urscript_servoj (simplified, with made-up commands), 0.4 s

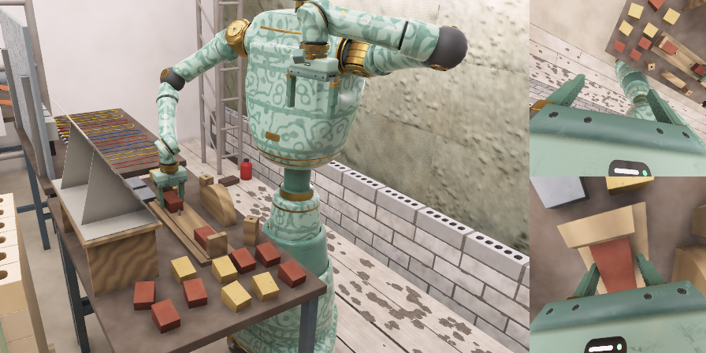R joints 42 53 -88 93 71 -64 -6, 326 -313 42, -1 0 -100, -96 26 1, 65. L joints 117 65 -92 130 153 -122 108, 316 263 504, 0 0 -100, 0 -100 0, 110. Torso joints 472. Base. Camera 1200 895 800, -69 -60 -41, -67 75 2
right: servoj([0.7273, 0.9282, -1.5422, 1.6169, 1.2404, -1.1216, -0.1129])
right: rq_move(105)
left: servoj([2.0494, 1.1383, -1.6135, 2.2744, 2.6720, -2.1259, 1.8922])
left: rq_move(0)
set_torso([0.472])
set_base([0.000, 0.000, 0.0000])

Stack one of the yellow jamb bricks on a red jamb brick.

right: servoj([0.7835, 1.1013, -1.5181, 1.8420, 1.3139, -1.2225, -0.0628])
right: rq_move(98)
set_base([0.000, 0.000, 0.0005])
